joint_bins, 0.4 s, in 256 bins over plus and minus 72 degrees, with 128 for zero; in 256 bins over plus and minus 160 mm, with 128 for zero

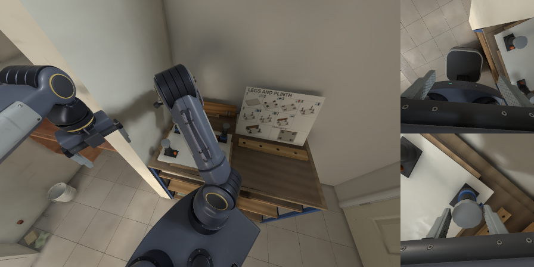R joints -14 42 -48 83 14 58 79, 515 -365 136, 0 0 -100, 95 -32 0, 57. L joints -44 25 0 80 -14 89 47, 377 -14 366, 0 0 -100, 0 -100 0, 110. Torso joints 580. Base. Head -46 52. Camera 25 -55 727, 42 -45 -79, -73 -69 0

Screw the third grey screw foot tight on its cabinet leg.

130 127 131 128 125 128 117 147 128 128 128 128 128 128 128 255 128 128 128 128 128 128
